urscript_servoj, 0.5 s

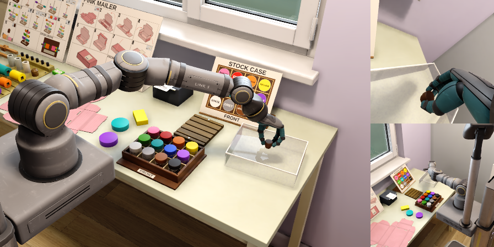R joints -4 90 -72 56 81 39 -1, 615 -302 90, -1 0 -100, 64 -77 0, 17, tips 12 23 104, 18 53 106, 4 53 106. Torso joints 582. Base. Camera -359 -742 894, 64 50 -58, 63 -78 2
servoj([-0.0643, 1.5764, -1.2639, 0.9742, 1.4056, 0.6733, -0.0169])
rq_move(200)
set_thumb([0.012, 0.023, 0.104])
set_index([0.018, 0.053, 0.106])
set_middle([0.004, 0.053, 0.106])
set_torso([0.582])
set_base([0.000, 0.000, 0.0000])

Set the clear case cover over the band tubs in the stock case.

servoj([-0.4780, 1.3422, -1.3225, 1.5529, 1.4329, 0.6917, -0.1675])
rq_move(246)
set_thumb([0.013, 0.034, 0.102])
set_index([0.018, 0.046, 0.103])
set_middle([0.004, 0.049, 0.104])
